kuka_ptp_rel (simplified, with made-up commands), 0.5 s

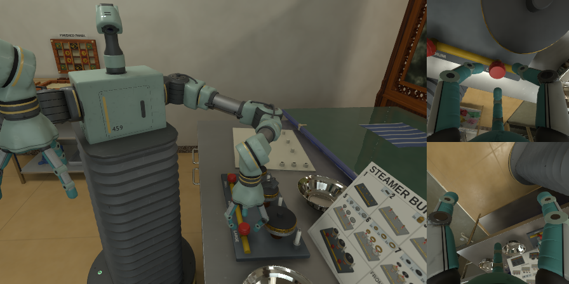R joints 108 56 -75 122 -119 140 108, 367 -265 316, 0 0 -100, 0 100 0, 142, tips 0 -82 147, 71 41 147, -71 41 147. L joints 78 37 -81 97 -137 113 42, 517 188 82, 0 0 -100, 94 33 0, 58, tips 0 37 147, 32 -19 146, -32 -19 146. Torso joints 351. Base. Camera 928 -228 641, -73 51 -45, 57 82 2

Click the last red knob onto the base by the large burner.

L: PTP_REL {A1 11.94, A2 0.51, A3 -7.96, A4 0.52, A5 10.87, A6 -2.94, A7 -49.42}
L: GRIP(58.0)
